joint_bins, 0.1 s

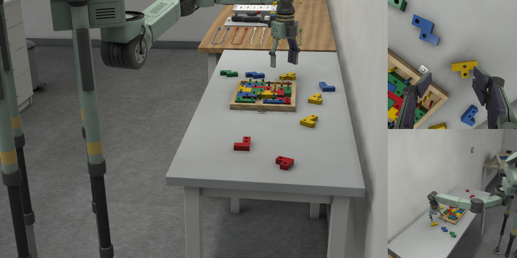R joints -53 105 95 72 73 91 -126, 811 179 71, -1 -1 -100, 95 31 -1, 79. Torso joints 571. Base. Camera 44 -1705 662, 21 90 -39, 97 -23 -2

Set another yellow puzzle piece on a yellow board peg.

132 127 130 119 128 128 123 168 128 128 128 128
